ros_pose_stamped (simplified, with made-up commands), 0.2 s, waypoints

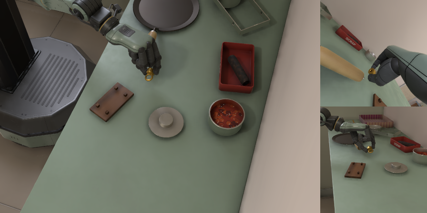R 698 -222 61, 45 -28 -85, 87 -7 48, 8, tips 19 37 148, 21 75 150, 8 54 76, -13 50 68. Camera 1009 -949 1122, -19 49 -85, 93 36 0
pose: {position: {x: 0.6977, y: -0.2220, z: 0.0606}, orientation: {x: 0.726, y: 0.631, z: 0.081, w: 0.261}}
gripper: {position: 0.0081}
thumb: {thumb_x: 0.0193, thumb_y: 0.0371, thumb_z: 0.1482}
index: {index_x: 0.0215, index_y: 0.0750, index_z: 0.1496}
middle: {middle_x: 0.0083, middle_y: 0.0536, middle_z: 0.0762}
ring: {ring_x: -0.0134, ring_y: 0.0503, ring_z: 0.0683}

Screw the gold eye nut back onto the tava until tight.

pose: {position: {x: 0.6806, y: -0.2173, z: 0.0566}, orientation: {x: 0.702, y: 0.622, z: 0.112, w: 0.329}}
gripper: {position: 0.0000}
thumb: {thumb_x: 0.0214, thumb_y: 0.0497, thumb_z: 0.1451}
index: {index_x: 0.0228, index_y: 0.0634, index_z: 0.1466}
middle: {middle_x: 0.0082, middle_y: 0.0531, middle_z: 0.0769}
ring: {ring_x: -0.0134, ring_y: 0.0521, ring_z: 0.0676}
